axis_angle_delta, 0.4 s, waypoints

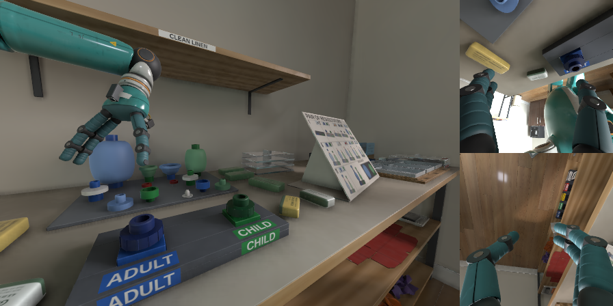R 431 -337 127, 0 0 -100, 55 84 0, 56, tips 0 -37 146, 12 36 147, -12 36 147. L 390 313 147, -48 -4 -88, 8 -100 0, 126, tips 0 75 146, 12 -74 146, -12 -74 147. Base. Camera 181 24 183, 96 26 -11, 26 -97 0

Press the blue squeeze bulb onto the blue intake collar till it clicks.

right position: 0.0 0.0 0.0; rotation: -0.97 0.24 -0.04 0.1; gripper: 5.6; thumb: 0.0 0.0 0.0; index: 0.0 0.0 0.0; middle: 0.0 0.0 0.0
left position: -1.9 9.7 1.3; rotation: -0.08 0.20 0.98 34.5; thumb: 0.0 0.0 0.0; index: 0.0 0.0 0.0; middle: 0.0 0.0 0.0
base: 0.0 0.0 0.0
